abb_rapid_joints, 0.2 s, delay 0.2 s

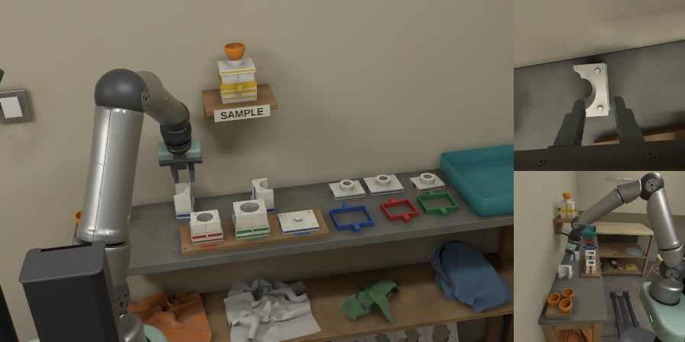R joints 33 23 16 105 -2 36 -14, 568 -173 118, 31 -2 -95, -7 -100 0, 31. Torso joints 476. Base. Camera -901 -216 936, 87 -9 -49, -14 -99 -6
MoveAbsJ [33.1,22.7,15.9,104.6,-2.1,36.2,-14.0], vmax, fine, tool0;
g_MoveTo 31.2;
Set_torso [475.7];
Set_base [0.0,0.0,0.0];

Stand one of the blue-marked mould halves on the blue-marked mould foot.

MoveAbsJ [31.3,27.5,14.5,104.0,-3.6,31.9,-12.4], vmax, fine, tool0;
